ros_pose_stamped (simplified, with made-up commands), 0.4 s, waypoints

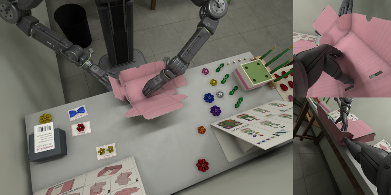R 350 -182 778, 29 23 -93, 72 58 37, 22, tips 47 87 63, 21 116 86, 4 126 89, -15 122 82, -34 105 70. L 475 29 793, 1 -3 -100, -9 100 -3, 80, tips 12 8 103, 18 -86 105, 4 -84 105, -11 -86 102, -24 -86 87. Base. Camera 794 -175 1584, -32 19 -93, 34 94 7
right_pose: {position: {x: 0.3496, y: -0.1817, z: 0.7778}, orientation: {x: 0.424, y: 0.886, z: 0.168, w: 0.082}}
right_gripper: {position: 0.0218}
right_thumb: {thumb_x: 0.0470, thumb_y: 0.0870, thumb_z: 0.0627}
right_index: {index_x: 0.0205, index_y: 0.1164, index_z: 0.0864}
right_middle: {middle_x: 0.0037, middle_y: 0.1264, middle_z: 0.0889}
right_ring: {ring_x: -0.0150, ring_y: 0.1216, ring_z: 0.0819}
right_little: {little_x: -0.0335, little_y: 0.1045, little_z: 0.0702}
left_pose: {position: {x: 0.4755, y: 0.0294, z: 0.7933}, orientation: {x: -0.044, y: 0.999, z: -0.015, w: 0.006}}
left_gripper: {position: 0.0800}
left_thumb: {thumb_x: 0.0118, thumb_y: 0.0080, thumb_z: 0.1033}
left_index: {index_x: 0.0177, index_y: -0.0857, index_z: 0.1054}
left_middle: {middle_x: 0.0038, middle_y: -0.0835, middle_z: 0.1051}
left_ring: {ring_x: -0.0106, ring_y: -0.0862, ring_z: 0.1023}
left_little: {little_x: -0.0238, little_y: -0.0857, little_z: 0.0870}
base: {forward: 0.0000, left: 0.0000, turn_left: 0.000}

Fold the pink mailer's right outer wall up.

right_pose: {position: {x: 0.3660, y: -0.1659, z: 0.7931}, orientation: {x: 0.289, y: 0.941, z: 0.166, w: 0.048}}
right_gripper: {position: 0.0251}
right_thumb: {thumb_x: 0.0470, thumb_y: 0.0871, thumb_z: 0.0626}
right_index: {index_x: 0.0232, index_y: 0.1235, index_z: 0.0752}
right_middle: {middle_x: 0.0036, middle_y: 0.1289, middle_z: 0.0855}
right_ring: {ring_x: -0.0159, ring_y: 0.1219, ring_z: 0.0816}
right_little: {little_x: -0.0336, little_y: 0.1046, little_z: 0.0704}
left_pose: {position: {x: 0.4747, y: 0.0310, z: 0.7828}, orientation: {x: -0.043, y: 0.999, z: -0.008, w: 0.002}}
left_gripper: {position: 0.0652}
left_thumb: {thumb_x: 0.0115, thumb_y: 0.0024, thumb_z: 0.1043}
left_index: {index_x: 0.0175, index_y: -0.0863, index_z: 0.1049}
left_middle: {middle_x: 0.0039, middle_y: -0.0818, middle_z: 0.1071}
left_ring: {ring_x: -0.0106, ring_y: -0.0865, ring_z: 0.1020}
left_little: {little_x: -0.0237, little_y: -0.0857, little_z: 0.0872}
base: {forward: 0.0001, left: -0.0002, turn_left: 0.000}
